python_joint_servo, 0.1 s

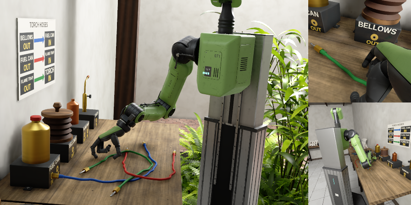R joints -20 27 123 -66 80, 412 -285 10, 33 29 -90, 60 -80 -3, 39, tips 15 11 113, 14 86 115, 6 44 74, -10 41 66. Torso joints 729. Base. Camera 1416 780 558, -75 -62 -21, -65 76 6
arm.servo_j([-0.345, 0.479, 2.153, -1.157, 1.402])
arm.gripper.move(0.039)
arm.move_thumb(0.015, 0.011, 0.113)
arm.move_index(0.014, 0.086, 0.115)
arm.move_middle(0.006, 0.044, 0.074)
arm.move_ring(-0.010, 0.041, 0.066)
torso.move(0.729)
base.move(0.000, 0.000, 0.000)

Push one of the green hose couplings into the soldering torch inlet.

arm.servo_j([-0.343, 0.512, 2.224, -1.220, 1.434])
arm.move_index(0.014, 0.084, 0.115)
arm.move_ring(-0.010, 0.040, 0.065)
